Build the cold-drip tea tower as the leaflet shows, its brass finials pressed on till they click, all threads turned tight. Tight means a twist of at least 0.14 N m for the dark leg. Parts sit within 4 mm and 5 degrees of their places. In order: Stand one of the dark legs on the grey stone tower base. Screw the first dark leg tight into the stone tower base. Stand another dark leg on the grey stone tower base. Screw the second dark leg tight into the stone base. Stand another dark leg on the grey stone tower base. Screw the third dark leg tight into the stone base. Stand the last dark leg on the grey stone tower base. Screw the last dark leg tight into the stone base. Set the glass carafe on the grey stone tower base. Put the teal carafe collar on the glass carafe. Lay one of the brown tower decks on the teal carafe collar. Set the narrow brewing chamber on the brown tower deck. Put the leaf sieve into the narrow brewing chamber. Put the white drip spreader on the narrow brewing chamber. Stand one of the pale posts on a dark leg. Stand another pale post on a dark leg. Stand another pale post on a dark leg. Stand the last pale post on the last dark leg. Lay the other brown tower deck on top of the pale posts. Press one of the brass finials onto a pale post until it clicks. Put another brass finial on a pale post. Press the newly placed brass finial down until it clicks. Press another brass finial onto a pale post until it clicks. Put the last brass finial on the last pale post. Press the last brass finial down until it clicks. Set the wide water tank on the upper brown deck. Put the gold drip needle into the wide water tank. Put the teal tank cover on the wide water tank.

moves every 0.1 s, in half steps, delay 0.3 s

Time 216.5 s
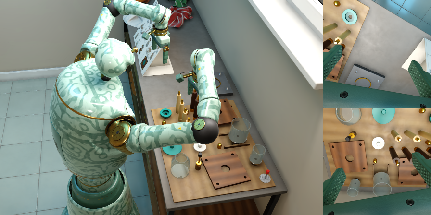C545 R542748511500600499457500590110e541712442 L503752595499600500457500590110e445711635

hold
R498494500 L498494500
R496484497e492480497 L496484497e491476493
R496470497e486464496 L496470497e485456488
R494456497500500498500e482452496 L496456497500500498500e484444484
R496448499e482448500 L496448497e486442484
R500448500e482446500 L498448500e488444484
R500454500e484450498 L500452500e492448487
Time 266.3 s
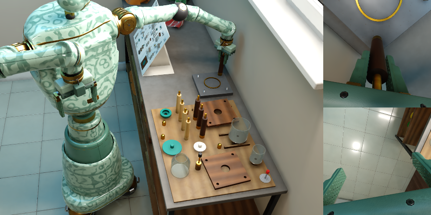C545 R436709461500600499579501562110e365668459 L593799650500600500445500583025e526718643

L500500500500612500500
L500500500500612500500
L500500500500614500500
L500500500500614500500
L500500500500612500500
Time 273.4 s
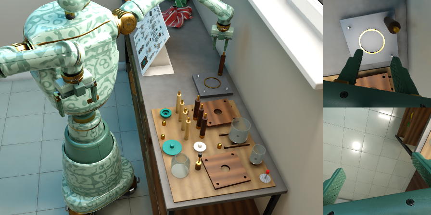C545 R436709461499600499579501562110e365668459 L580771636500600501598500480046e517680646

L457506389498494500504
L457506391
L457506391498496500500
L457506391498496500500e521488449
L457506391498496500500e524488438
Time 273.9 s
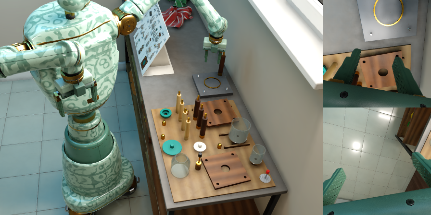C545 R436709461499600499579501562110e365668459 L569773608500600501599500484053e520674638

L459506390498494500500e525490430
L459508392498494500500e522490424
L463518402498496500500
L466528414498498500500
L478528438498498500500
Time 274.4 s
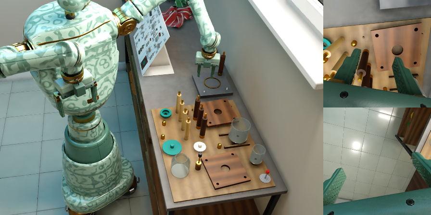C545 R436709461499600499579501562110e365668459 L558775580500600501599500489053e526670621

L487520463
L496510484
hold
hold
hold
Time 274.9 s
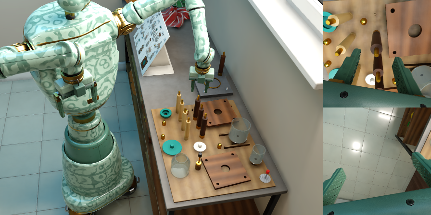C545 R436709461499600499579501562110e365668459 L551780564500600501600500490053e529672608

hold
Le505516524
L498498500e512540547
Le514552559
L500500502e512558557
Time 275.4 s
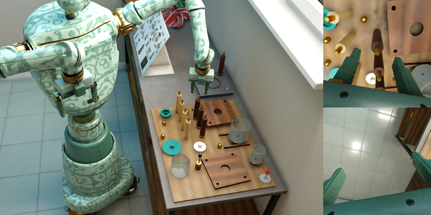C545 R436709461500600499579501562110e365668459 L551781564500600501600500490053e530673609

Le509560551
Le506560546
Le504550532
hold
hold
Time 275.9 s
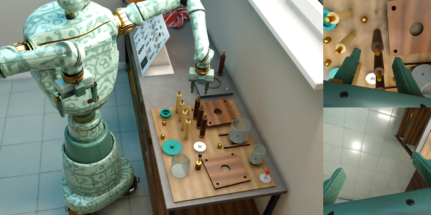C545 R436709461500600499579501562110e365668459 L551781564500600500600500490053e533688623

hold
L500510498498498500500
L500522498
L500540498
L500554498
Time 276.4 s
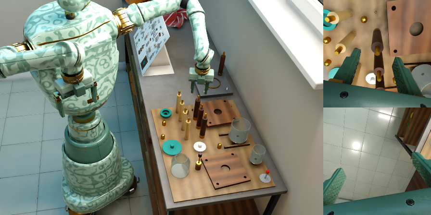C545 R436709461500600499579501562110e365668459 L551782564500600500600500491053e533691624

L500562498
L500564500
L500556500
L500546500
L500532500e505508479
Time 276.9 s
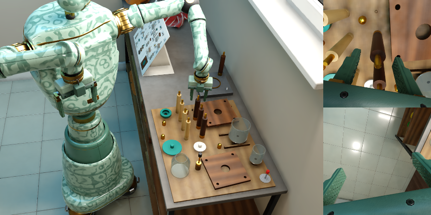C545 R436709461500600499579501562110e365668459 L551796563500600500600500491053e536695617

L500522500e503498479
L500510502
hold
L498500500
L498500500500500500461
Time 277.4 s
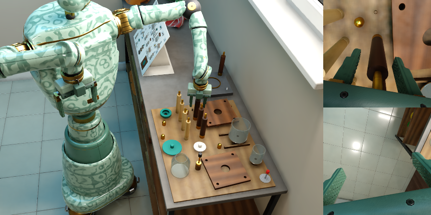C545 R436709461500600499579501562110e365668459 L551804563500600500600500491053e537697612

hold
hold
hold
hold
hold
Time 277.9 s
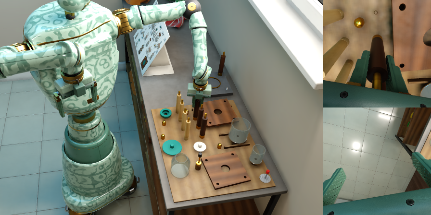C545 R436709461500600499579501562110e365668459 L551804563500600500600500491025e537697612

L500486502
L501470504500496500500
L502448516500488500500
L504440530500478500500
L504450542500470500500
L505470552500464500500
L505484556500460500500
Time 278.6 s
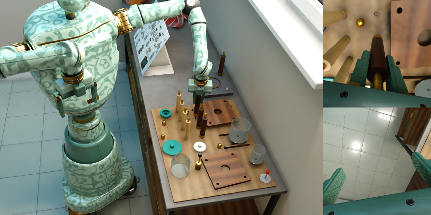C545 R436709461500600499579501562110e365668459 L552795566500600499600500499025e535693620

L507492556500460502500
L505496554502460502500
L505496554502460500500
L505496554502460500500
L505496554500460500500
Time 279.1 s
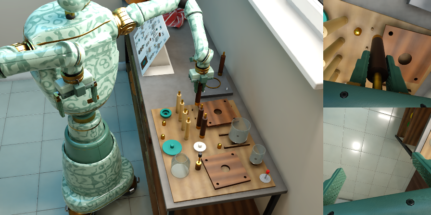C545 R436709461500600499579501562110e365668459 L554791580500600499594501533025e529696636

L505496556500460500500
L507494556500462500500
L507494556502462500500
L507496554502462500500
L505496554500460500500
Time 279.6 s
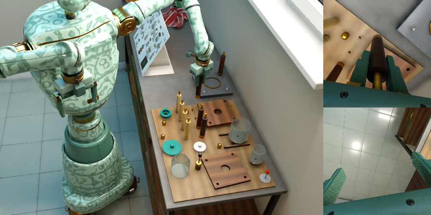C545 R436709461500600499579501562110e365668459 L555790593500600499577501564025e525687639

L505496554500460502500
L505496554500462500500
L505498554500462500500
L505498554500462500500
L507498554500460500500
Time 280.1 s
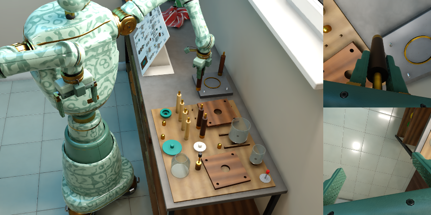C545 R436709461500600499579501562110e365668459 L557789607500600500550500587025e522680640

L507498554500460500500
L507498554500462500500
L505498554500462500500
L505498554502460500500
L505498554500460500500
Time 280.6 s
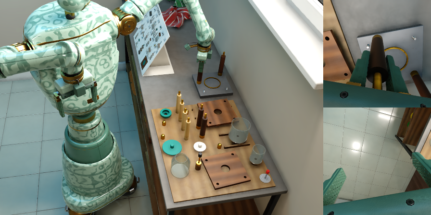C545 R436709461500600499579501562110e365668459 L559789621500600499517501599025e519677642

L505500554500462500500
L505504554500462500500
L507506554500462500500
L507510550500464500500
L504512544500468500500
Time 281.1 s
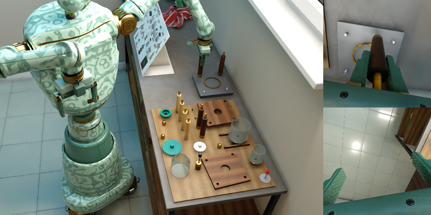C545 R436709461500600499579501562110e365668459 L561789635500600499481501598025e517677644

L502510532500476500500
L503506520500484500500e497512510
L501502510
hold
hold
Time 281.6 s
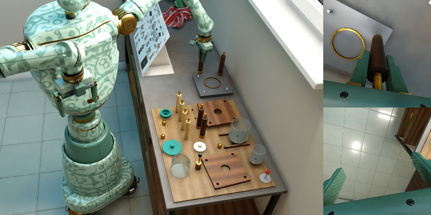C545 R436709461500600499579501562110e365668459 L562792645500600499457501590025e517680647

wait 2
L496502499
L492504497
L487506496
L489506495
L494504497
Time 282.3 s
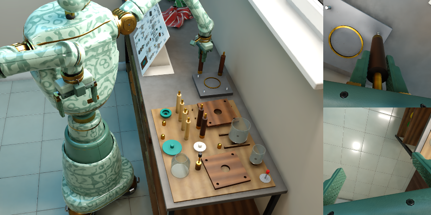C545 R436709461500600499579501562110e365668459 L562793645501600499457501590025e517681647

hold
hold
hold
hold
L500500500
L500504500
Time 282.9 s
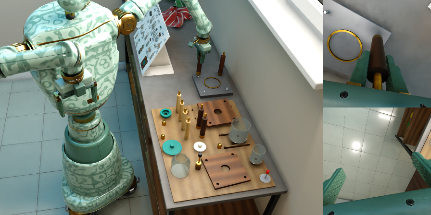C545 R436709461500600499579501562110e365668459 L560794644500600499457501590025e517681647

L500506500
L500508500
L500510500
L500510500
L500508502
L500508500
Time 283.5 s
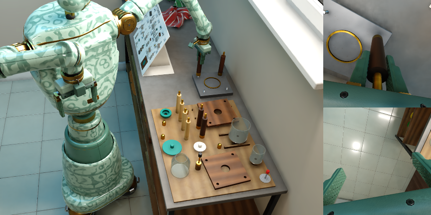C545 R436709461500600499579501562110e365668459 L560796644500600499457501590025e518682647

L498510500
L500510500
L500498500
hold
hold
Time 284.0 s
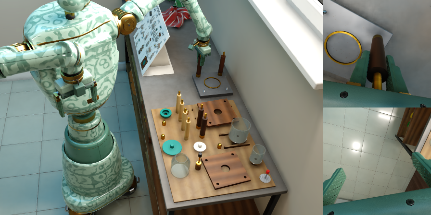C545 R436709461500600499579501562110e365668459 L560798644500600500457500590025e519684647

hold
hold
hold
L498498500500544500500
L498498500500588500500
L500498502500608498500
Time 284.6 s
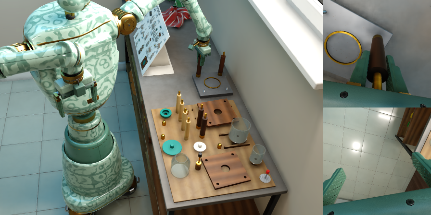C545 R436709461500600499579501562110e365668459 L560798644500600500457500590025e519684647

L498498502500610498500
L498498502500610498500
L500498502502610500500
L500498502502610498500
L501498504502608498500
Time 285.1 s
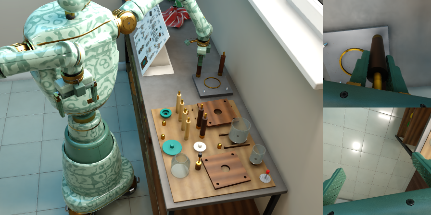C545 R436709461500600499579501562110e365668459 L560798644500600499534500594025e515687652

L501498504502610498500
L501498504502610498500
L501498504502610498500
L501498506502610498500
L503498506501610496500
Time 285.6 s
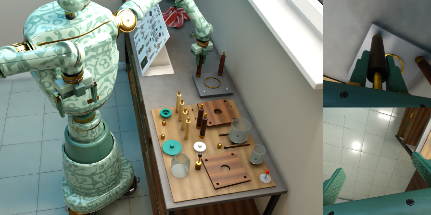C545 R436709461500600499579501562110e365668459 L560798643500600499597500523025e512691656

L503498506501608496500
L503498506501610496500
L503498504501610496500
L504498503501610496500
L504498503500602498500
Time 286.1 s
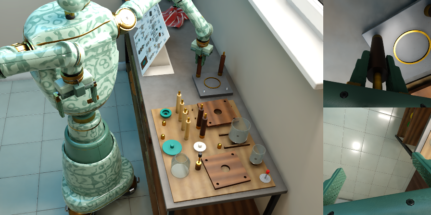C545 R436709461500600499579501562110e365668459 L560798644499600499573500431025e510694659

L504498503500566498500
L504498503500526498500
hold
hold
L500500500500500500500
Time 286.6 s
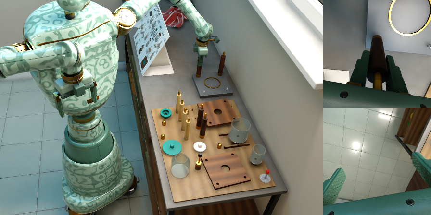C545 R436709461500600499579501562110e365668459 L560798644500600500502500400025e509696661

hold
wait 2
L500500502500498500510
L500500502500498500509
hold
hold
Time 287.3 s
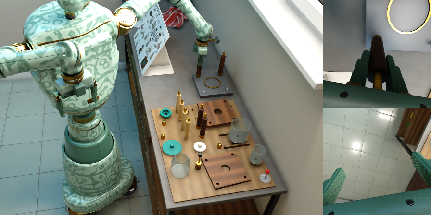C545 R436709461500600499579501562110e365668459 L560798644500600500501500400025e509695661

L500500498500498500500
L502498500500464498500
L502498502500420498500
L502498502498394500500
L500500500498388500500
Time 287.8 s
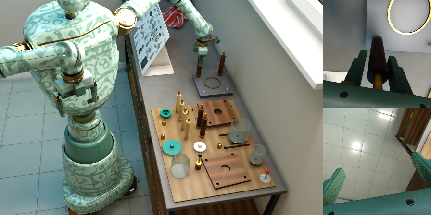C545 R436709461500600499579501562110e365668459 L560798644500600500511500401034e509695661

L500500500498388500500
L500498498498390500500
L500498500500388500500
L498500500500388500500
L498500500498388500500
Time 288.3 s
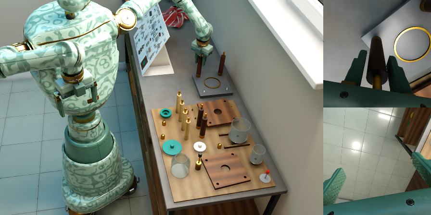C545 R436709461500600499579501562110e365668459 L561798644501600499589499454034e511692658

L500498500498390500500
L500498500498388500500
L500500500498388502500
L500500500498390502500
L500500500498388500500
